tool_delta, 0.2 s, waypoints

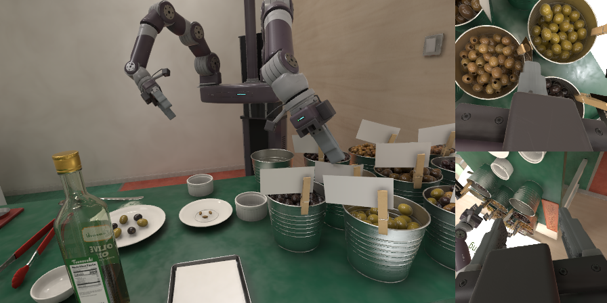R -224 106 922, 60 68 -43, -7 57 82, 72. L 221 181 509, 47 83 -30, -57 2 -82, 0. Camera 376, -2 29 96, 100 7 0

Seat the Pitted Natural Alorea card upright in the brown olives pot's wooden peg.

R500499501500500500500 L489494515503498501500
